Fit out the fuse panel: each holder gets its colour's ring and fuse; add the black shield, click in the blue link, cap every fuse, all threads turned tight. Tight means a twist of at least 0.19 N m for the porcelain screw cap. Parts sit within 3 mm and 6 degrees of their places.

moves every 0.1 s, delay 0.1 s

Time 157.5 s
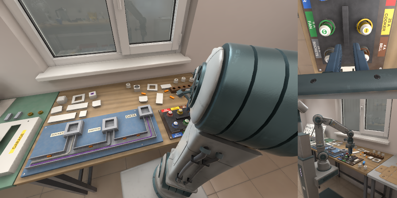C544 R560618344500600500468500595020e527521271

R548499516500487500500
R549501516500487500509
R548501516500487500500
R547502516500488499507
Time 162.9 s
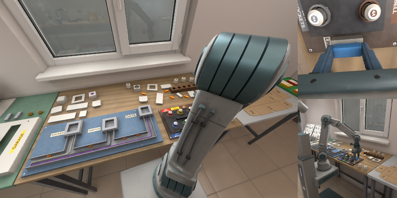C544 R581628349500600499476500597049e535523290

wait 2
R500504500
R500506500
R500510500
R500513500
hold
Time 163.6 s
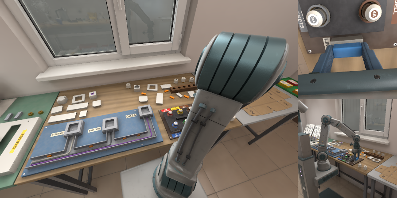C544 R581628349500600500476500597049e536523291

hold
R501505500
R501499500
R501498500
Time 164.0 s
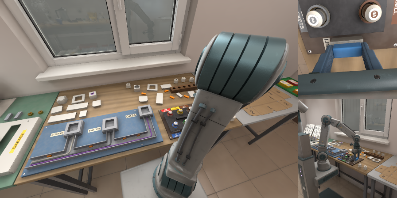C544 R581628349500600500476500597049e536523290

hold
hold
R501498500500499500510
hold
R500499500500500500500
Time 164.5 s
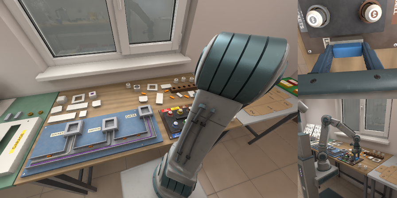C544 R581628349500600500475500597059e535523290

hold
R499494500500499500500
R499484500500498500500
R492477504500492499500
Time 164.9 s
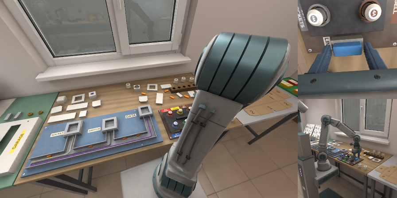C544 R581627349500600500475500597059e535522289

R480475512500484499500
R467481519500476498500
R457489525501470498500
R452495528502466498497
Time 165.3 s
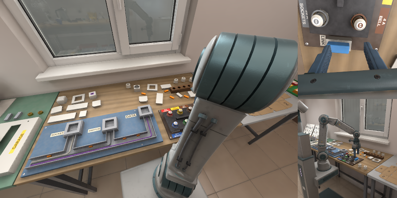C544 R573617353502600500454501589059e532521284

R451498529503463498500
R451500529503462498497
R451501529504462498500
R451500530504463499500
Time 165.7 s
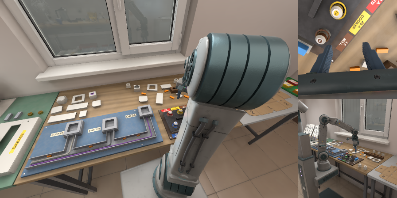C544 R552616366504600505415501552054e529521285

R450500529504463500500
R450500529504464500497
R450500529504466501500
R449500529505470501500
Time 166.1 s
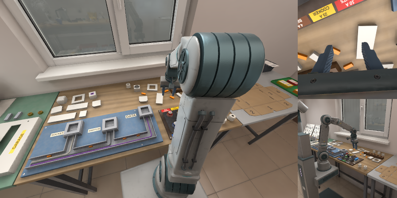C544 R530616379501599512400501499051e527522291

R450500529505475501500
R450500528504483502500
R451500529504493502500
R451500529504499502496
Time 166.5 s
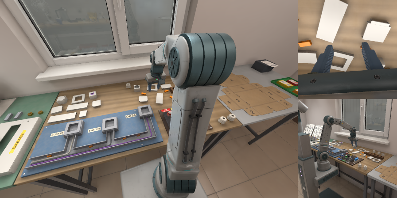C544 R508616392494598517407501462051e524525301

R450499529504500502500
R451500529504500502497
R451500529504500502500
R452502528503500501500
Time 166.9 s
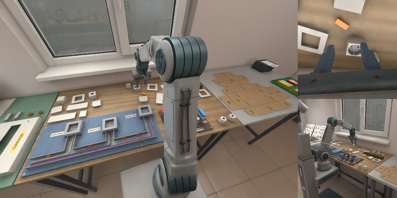C544 R486616405491597523408501461046e518530313

R453506527503500501500
R461511522
R474516514e489515519
R487515508501500501500
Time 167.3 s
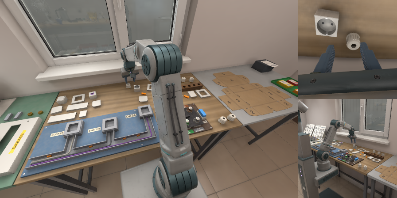C544 R467618416490596526408501461046e509538325

hold
hold
hold
hold
